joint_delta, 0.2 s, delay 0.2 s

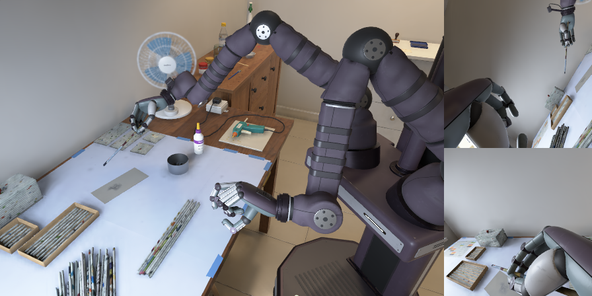R joints 18 41 -28 94 -70 -46 106, 709 -493 175, 52 64 -57, 78 -62 1, 0, tips 14 36 139, 21 46 141, 4 44 141, -13 43 136, -27 45 120. L joints -59 62 -44 135 -4 -87 -3, 599 1 181, 79 -21 -57, -35 61 -71, 16, tips 15 -19 122, 16 -64 122, 7 -35 79, -9 -32 70, -22 -32 62. Torso joints 496. Camera 789 505 739, -31 -77 -56, -93 36 1

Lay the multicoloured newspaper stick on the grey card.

R533663511264362424573500t501504499i500498499m500499499r500500500 L500501501500500499500501t500500500i500500500m500500500r500500500l500500499
